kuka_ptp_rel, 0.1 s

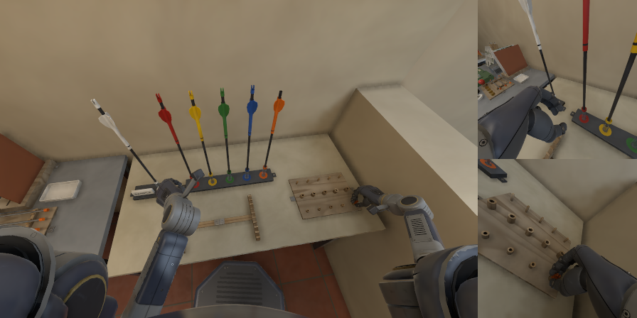R joints 86 42 -78 52 78 -46 -60, 440 -507 36, 0 0 -100, 98 19 0, 4, tips 15 36 125, 24 53 126, 7 55 126, -10 40 66, -22 39 60. L joints -1 -20 -19 124 -47 -74 90, 386 213 217, 45 -10 -89, -42 -90 -12, 22, tips 16 -28 125, 24 -66 125, 7 -65 126, -10 -40 66, -21 -39 60. Torso joints 638. Base. Camera 105 1 790, 59 2 -81, 4 -100 0

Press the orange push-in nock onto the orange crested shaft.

R: PTP_REL {A1 0.13, A2 0.03, A3 -0.07, A4 0.25, A5 -0.13, A6 -0.09, A7 0.22}
R: GRIP(0.0)
R: SET_thumb({thumb_x 0.4, thumb_y 3.7, thumb_z -2.1})
R: SET_index({index_x -0.7, index_y -1.7, index_z -0.8})
R: SET_middle({middle_x -0.4, middle_y -2.0, middle_z -1.2})
R: SET_little({little_x 0.0, little_y 0.0, little_z -1.0})
L: GRIP(22.8)
